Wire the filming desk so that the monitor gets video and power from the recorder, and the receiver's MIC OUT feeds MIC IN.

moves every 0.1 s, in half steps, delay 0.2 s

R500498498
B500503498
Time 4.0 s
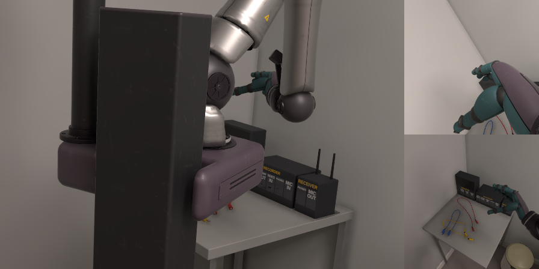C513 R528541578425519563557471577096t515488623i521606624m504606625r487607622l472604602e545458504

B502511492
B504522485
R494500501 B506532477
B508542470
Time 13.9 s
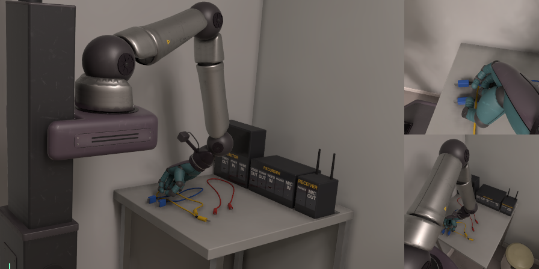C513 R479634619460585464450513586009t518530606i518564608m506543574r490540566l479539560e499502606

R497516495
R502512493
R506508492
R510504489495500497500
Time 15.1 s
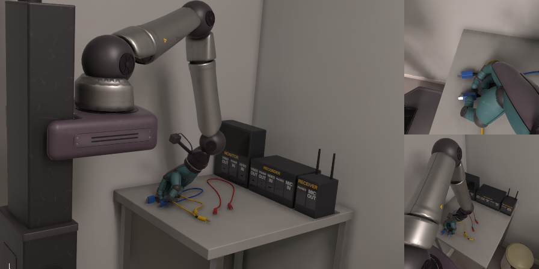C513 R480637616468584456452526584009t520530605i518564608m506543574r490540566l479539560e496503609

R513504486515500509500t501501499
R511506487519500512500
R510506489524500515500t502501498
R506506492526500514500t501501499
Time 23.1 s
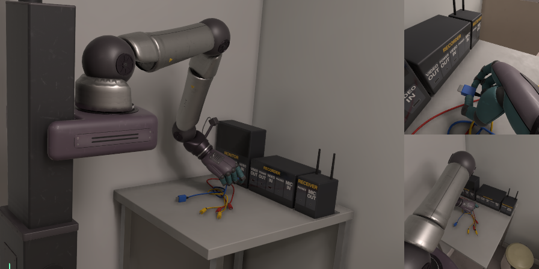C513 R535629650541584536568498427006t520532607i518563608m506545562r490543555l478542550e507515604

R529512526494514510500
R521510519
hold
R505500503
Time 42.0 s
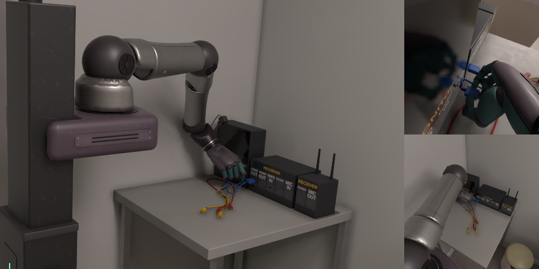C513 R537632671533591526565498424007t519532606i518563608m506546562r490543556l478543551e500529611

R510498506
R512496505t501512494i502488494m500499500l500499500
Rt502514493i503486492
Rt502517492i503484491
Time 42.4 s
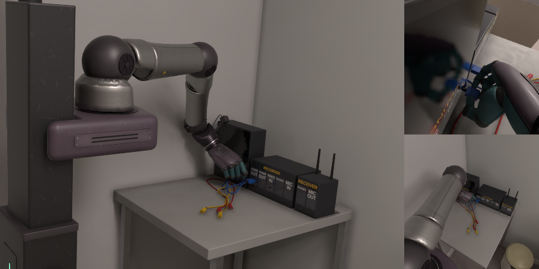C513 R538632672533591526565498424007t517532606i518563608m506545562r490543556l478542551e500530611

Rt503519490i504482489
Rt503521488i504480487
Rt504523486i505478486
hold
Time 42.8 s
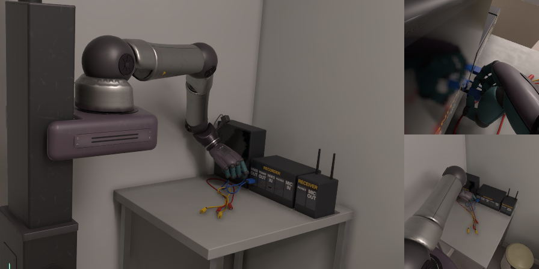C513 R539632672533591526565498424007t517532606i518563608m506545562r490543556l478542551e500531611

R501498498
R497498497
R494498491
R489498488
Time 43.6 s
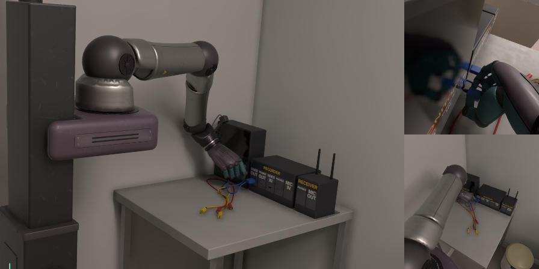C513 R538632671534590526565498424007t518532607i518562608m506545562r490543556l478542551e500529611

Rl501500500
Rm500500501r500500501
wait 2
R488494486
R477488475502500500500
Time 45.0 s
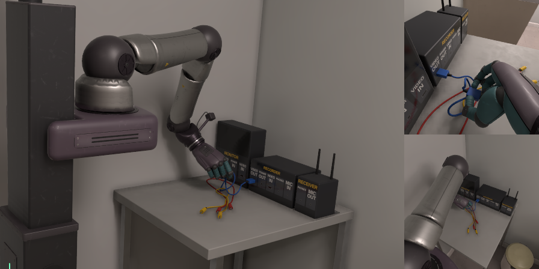C513 R525627653546585526551498414007t518532607i518562608m506546562r490543556l478542551e501517609

R451490428504548491500t502521487i504480487
R455492437502550493500t502524485i505478485
R459496444501550496500
R463500451501550498500
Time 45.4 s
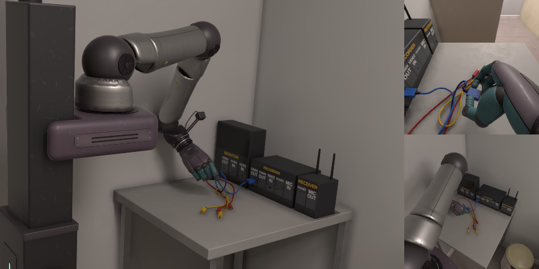C513 R518624641557580518531499405007t518532607i518562608m506545563r490543556l478541551e501516609

R467504459500550500500
R471508466500550502500
R476514477501550506500
R483522488502550510500
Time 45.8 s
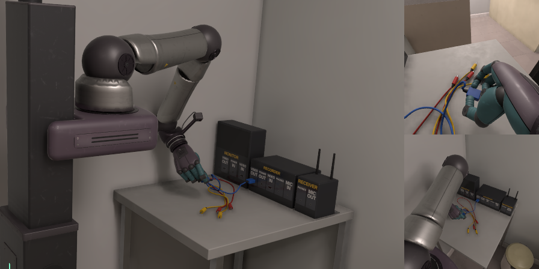C513 R511624631561579499500499400006t518532607i518562608m506545563r490543556l478541551e502520608

R493534504505548513500
R500544516506546515500
R503552522506538515500
R505554519505530513500
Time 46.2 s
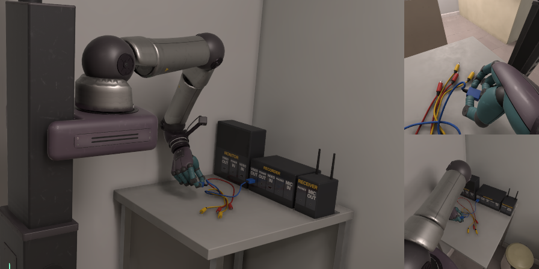C513 R508629630555582484472500404006t518532607i518562608m506545563r490543556l478541551e505527607

R503550512504518507500t502520488i504481488m500501499l501501500
R501540506503510503500t501514493i503487493r500501499l500501499
R500524502t500505498i501495498m500500499r500500499l500500499
Rt500499500i499501500m500499501r500499500l500499500
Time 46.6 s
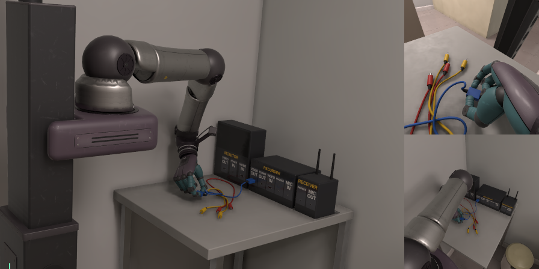C513 R508638633546586478457500410007t518532607i518562608m506545562r490543556l478542551e505536607

R500502498t500496501i498503500r500500501
Rt500494501i499505500l500500501
Rt499494501i499505499m500499505r500500503l500499501
Rt499497499m500500506r500499503l501499504
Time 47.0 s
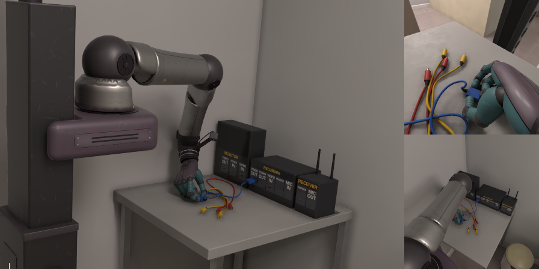C513 R508640633545586477456500410009t518530607i518564608m506545563r490543556l478541550e504538607

Ri500501500m500500506r500498506l501498506
Rm500500506r500499503l501499506
Rm500499505r500500502l500500503
Rr500500502l500500502
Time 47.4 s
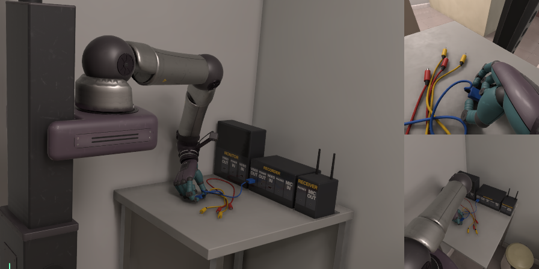C513 R508640633545586478456500410016t517525607i517569607m506544569r490542560l478540555e504538607

hold
R500496498r500500502
R501482496500496500500r500500502l501500501
R504466491500492498500
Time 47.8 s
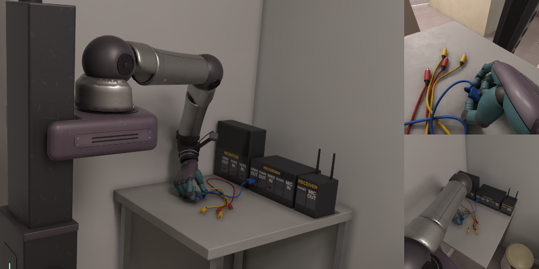C513 R508640633545586478456500410015t517525606i517569608m506543574r490541563l478539558e504538607

R512460483499484496500r500499501
R518462473499474494500r500499501
R524466463498464492500
R527468458498458492500
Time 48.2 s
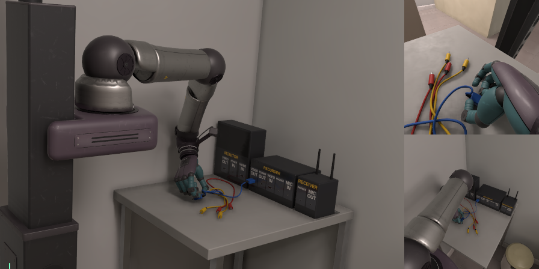C513 R510635631549585481463500407015t517525606i517568608m506543574r490541565l479539559e506532606

R528470456498454490500
R530472455498454490500
R529476458500454490500
R528478462500454492500
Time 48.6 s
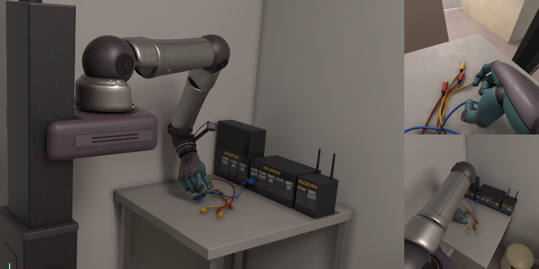C513 R515630625556582493487500401015t517525606i517568608m506543574r490540566l479539559e508522604

R524482465500452492500
R521484470500452492500
R518486473500452494500
R517486475503454495500
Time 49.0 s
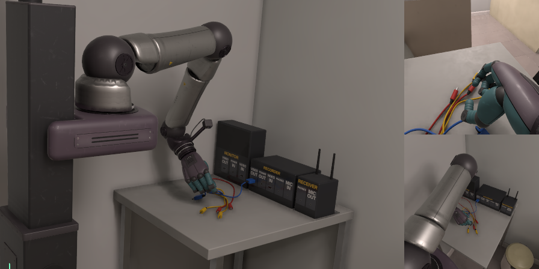C513 R520627620560580509514500401015t517525606i517568608m506543574r490540566l479539559e508514603

R515490478501454496500
R513490478501452496500e500472492
R512492481501452498500e500478492
R510494483501452498500e502478491
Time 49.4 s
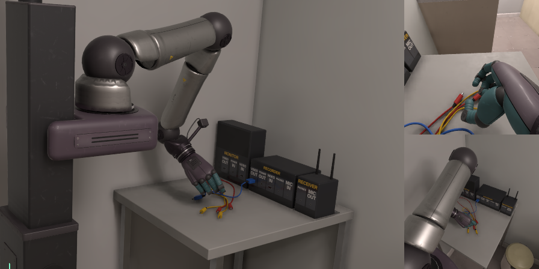C513 R522625617557578525540500408015t517525606i517568608m506543574r490540566l479539559e508509602

R511494485501452498500
R509494487501452498500
R507496488502452500500
R507498488502454500500
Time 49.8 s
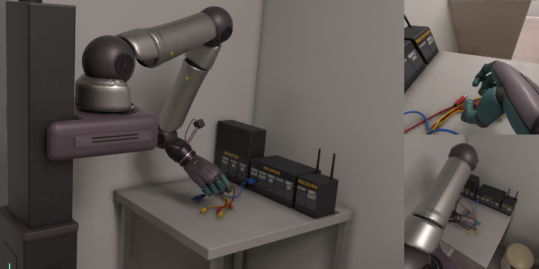C513 R524624616550577539561500421015t517525606i517568608m506543574r490540566l479539559e508506601

R505498488502454500500
R506498490502452500500
R504498493502452500500
R504500493502452500500
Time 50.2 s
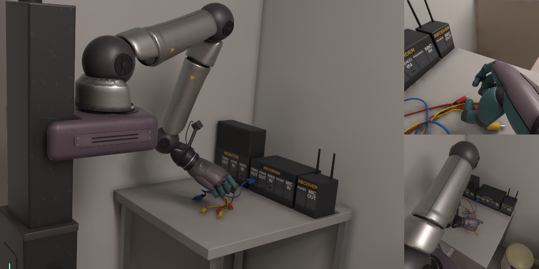C513 R525624615537576553582501442015t517525606i517568608m506543574r490540566l479539559e508504599

R503500495502452500500
R503500495500452500500
R501502498500452502500
R502502500500452502500
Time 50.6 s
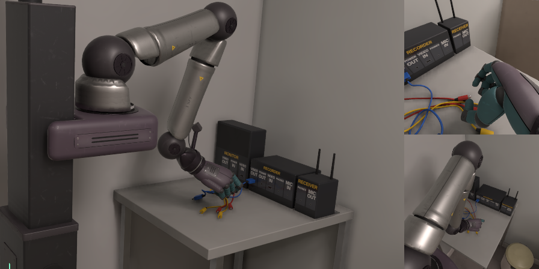C513 R525624615523576561593501464015t517525606i517568608m506543574r490540566l479539559e510503597

R500502500500452502500
R499502502500452500500
R497504503500452500500
R496506507500452500500
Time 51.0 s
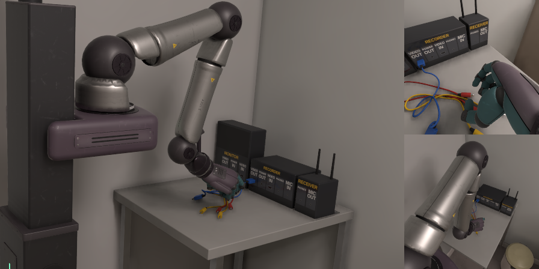C513 R525625615505576565599502490015t517525606i517568608m506543574r490540566l479539559e513503594

R494508508500452500500
R493508512500452500500
R487510516500450500500
R486510520498452500500
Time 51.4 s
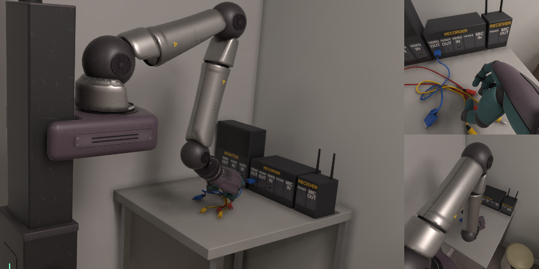C513 R523626617486576563598502520015t517525606i517568608m506543574r490540566l479539559e516503590

R483514523498452499500e499506504
R480514528498452499500e495508512
R479516530498452499500
R479516530498452499500
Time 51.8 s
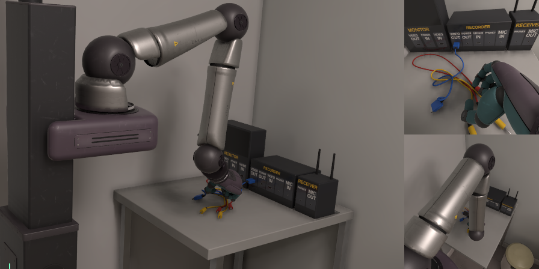C513 R520628620471577557590502543015t517525606i517568608m506543574r490540566l479539559e517504589

R480516528498458499500
R483514523498464499500
R486510518498472499500
R491506513500478498500
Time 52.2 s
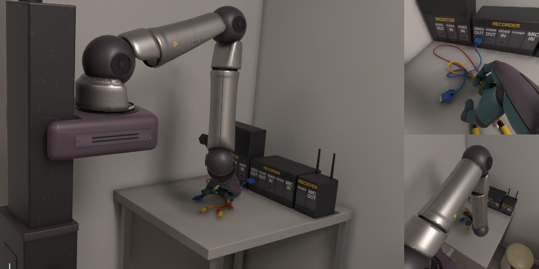C513 R516631625457578546574502567015t517525606i517568608m506543574r490540566l479539559e516506592

hold
R496500501500494500500
hold
hold
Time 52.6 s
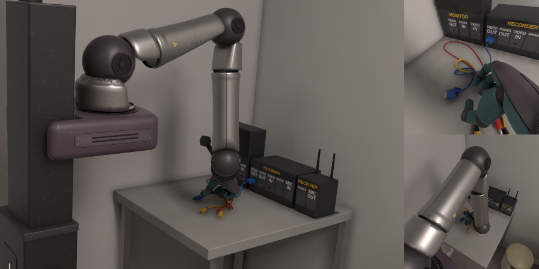C513 R515632627454579541568502573015t517525606i517568608m506543574r490540566l479539559e515507593

hold
R500498502500494500500
R503498505500486500500
R504498509500476500500
R505500511500470500500
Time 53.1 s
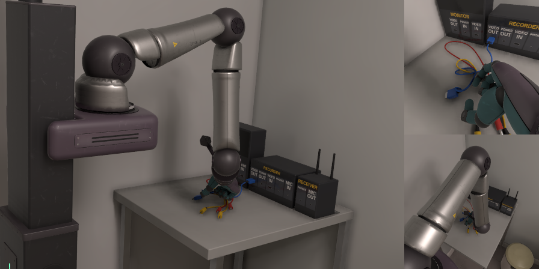C513 R515632627452579539566502575015t517525606i517568608m506543574r490540566l479539559e515507593

R503500514500464498500
R499500515499462496500
R488502519496464491500
R473506523492468483500
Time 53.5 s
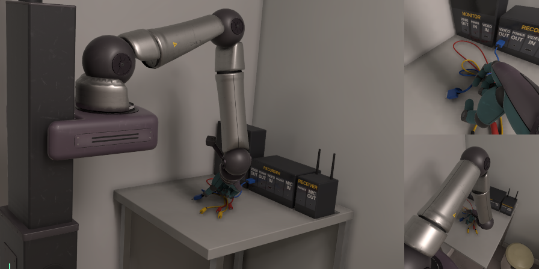C513 R515632629446579530550502586015t517525606i517568608m506543574r490540566l479539559e515507594

R459512527490478476500
R452520524489488472500e448492548
R459528516490496478500
R473534507494500485500
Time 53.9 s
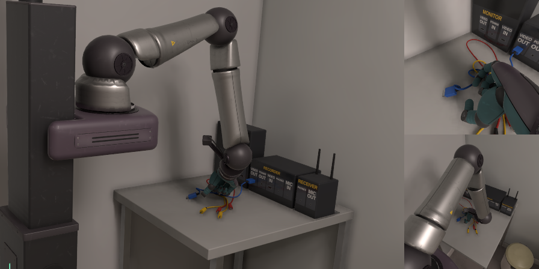C513 R510634633452586518538501593015t517525606i517568608m506543574r490540566l479539559e509506600

R486532501496500493500
R496526499
R498514499
hold
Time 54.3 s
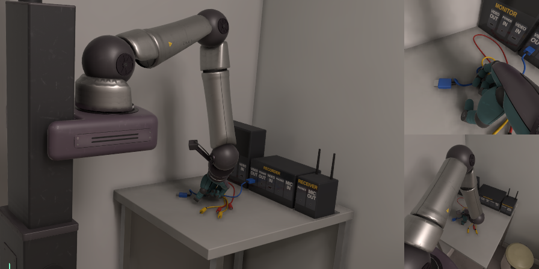C513 R507640634458589515537502593015t517525606i517568608m506543574r490540566l479539559e505509604

hold
Rt500505500i500496501
hold
Ri500495500
Ri500501500
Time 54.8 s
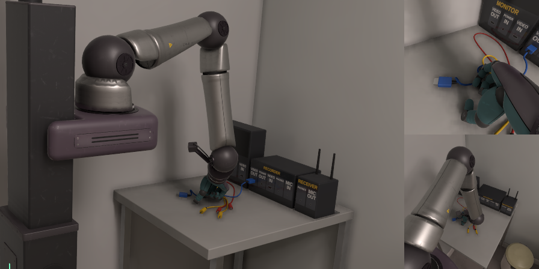C513 R507640635458589515537502593014t517526606i517568607m506543574r490540566l479539559e505509604

Rt501501500
Rt501502500
Rt500503500
hold
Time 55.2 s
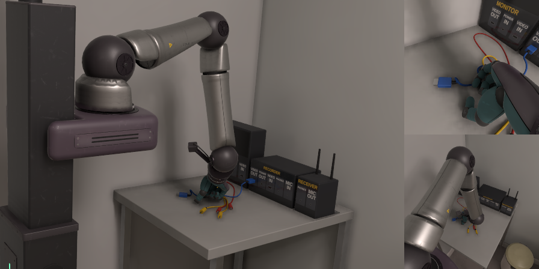C513 R507640635458590515537502593009t518531607i518567607m506543574r490540566l479539559e505509604

Rt500502500
hold
Rt500501500
hold
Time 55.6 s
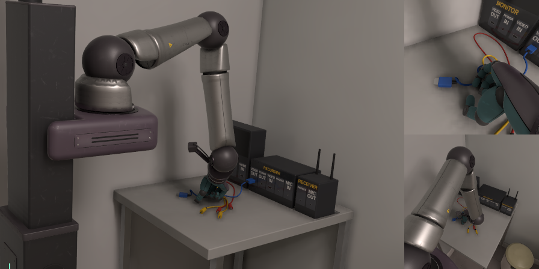C513 R507640635458590515537502593007t517533607i518567607m506543574r490540566l479539559e505509604

Rt500502497i500495498r500500499l500500499
Rt500501500i500496501r500500501l500500501
Ri500496501r500500501l500500501
Rt500500501i500496501
Rt500501500i501495500
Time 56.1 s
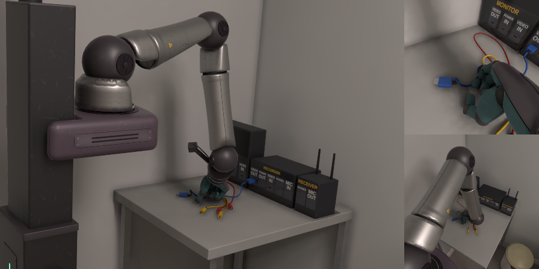C513 R507640635458590515537502593003t518535606i518564607m506543574r490540566l479539560e505509604

Ri500501500
Rt500501500i500501500
Rt501502498i501495498r500500499l500500499
Rt501511493i502486494m500500498r500500497l500500497
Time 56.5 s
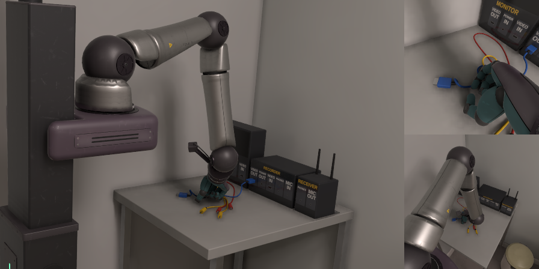C513 R507640635458590515537502593002t518536606i518563607m506543574r490540566l479539560e505509604

Rt500501501i500496501m500500501r499500500l501500500
Rt499499503i500498503r500500501l500500501
Ri499499503
Rt499500501i500497502
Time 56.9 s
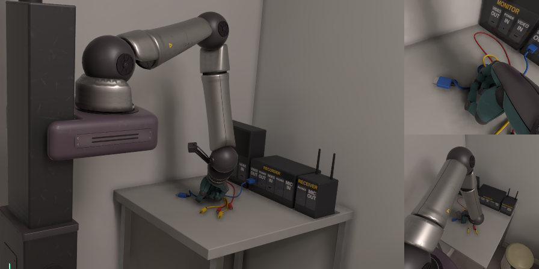C513 R507641634458589515537502593000t518541604i519555606m507543573r490540565l479539559e505510604

Rt500504500i501496500
Ri501495500
Rt500505500i500495499
Rt500505499i500495498
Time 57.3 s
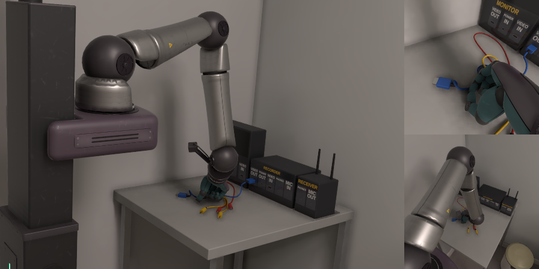C513 R507641634458589515537502593000t517541607i519552608m507543574r490540566l478539560e505509604

Rt501506499
Rt501506496i501494496m500501499
R499496496t503515490i503486490m500500497r500500497l501500498
R499492496500500502500t504522482i505479482m500500497l501500497
R499480496503500503500t505524480i506478481m500500497r500500497
R500470498503500505500t505524481m500500497r500500497l501500497
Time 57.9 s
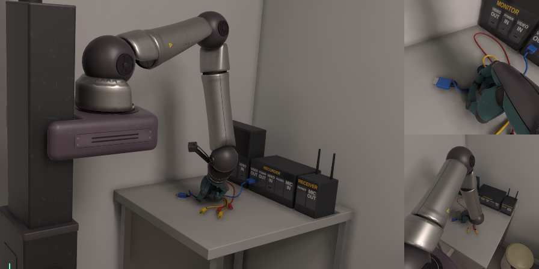C513 R507640634458589515537502593000t517543607i519552608m507543572r490540564l479539559e505509604

R500458498504500507500m500500497r500500497
R500452498502500508500m500500497r500500497l500500498
R501462498t505523481m500500497r499500497l500500498
R500478498m500500497l500500498
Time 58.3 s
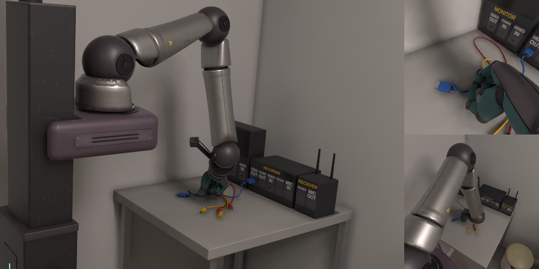C513 R507634634455588517537502593000t517543607i519552608m507543568r491540560l479539555e506505602

Rt503513490i503487491m500500497r500501497l500501498
Rt502510492i502490493m500500497l500501498
R500498498t502508494i502492495m500500497r500501497l500501498
Rt502507494i502494495m500500497l500501498
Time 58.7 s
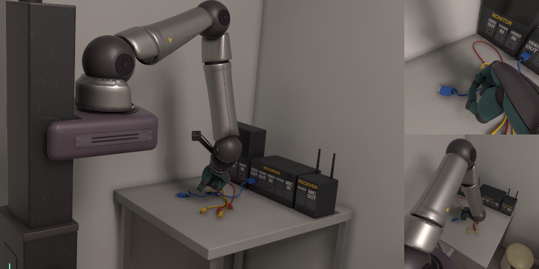C513 R507632634454587517537502593000t517542607i519551608m507544564r490541557l479540552e506502601

Rt501503497i501498498m500501497r500501497l500501498
R500498500502496501500t500501498i500500499m500500499r500500499l500500499
R499500502503490503500t499492500i497508501m500499505r500498502l501498502
R498500507503482505500t499483501i497517501m500499508r500499510l501497506
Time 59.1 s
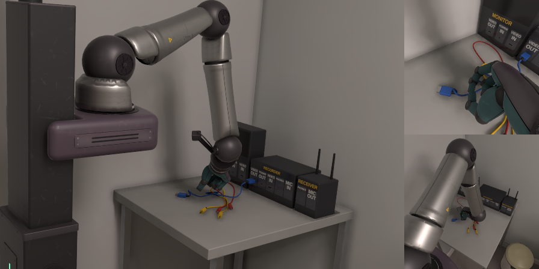C513 R507632635453587517537502593000t517541606i521552607m507544561r490541554l478541550e506502601

R495500512504474507500t499482502i497519501m499500512r500500508l500499506
R493500514502468510500t500487502i498512500m499501508r500500505l500500504
R494500516502464510500t500495500i499504500r500500502l500500502
R492502516502462510500r500500502l500500502
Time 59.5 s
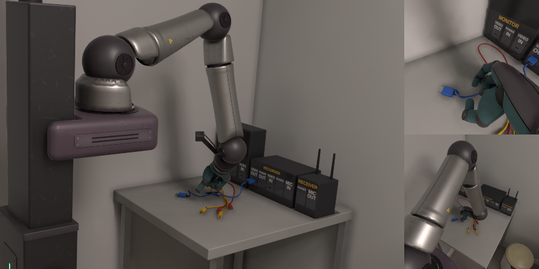C513 R506632636448585512525501597019t516523607i517571608m506543573r491540563l478539556e506505601

R490502517502460510500t500501499i500499500m500500501
R479504515501460506500r499500502l501500502
R466506513500462500500
R452510508500470490500r500500501
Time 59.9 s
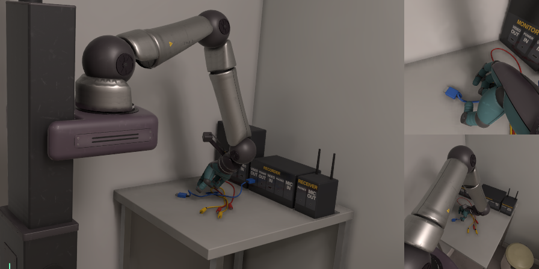C513 R505632639443582502506501600020t516522607i517571608m506544574r491540565l478539558e506508603

R443518502501480481500t501501500i500499500l500500501
R448526497503490479500
R461532493502496483500t500501500
R478532495
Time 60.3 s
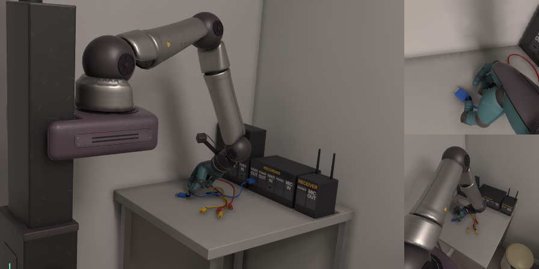C513 R497635640448585493489501599019t517523607i517570608m506544574r490540566l479539559e502510607

R491528496
R497520497
hold
hold
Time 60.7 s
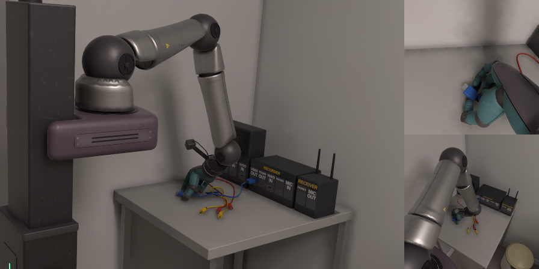C513 R494640640453588493488501599018t517524607i517570608m506544574r490540566l479539560e500511609

hold
Rt500504500i500495500
hold
Ri500495500
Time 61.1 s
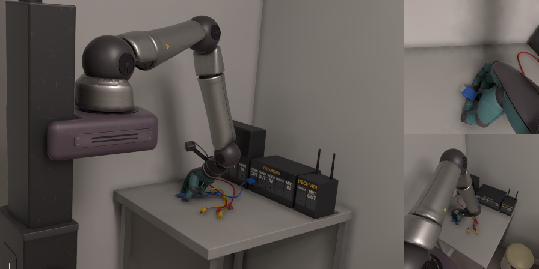C513 R494641640453588493488501599016t517525607i517569608m506544574r490540566l479539560e500513609

Rt500503500i500495500
Ri500495500
Rt500499500i501495500
Rt501508497i502492496m500500499r500500499l500500499
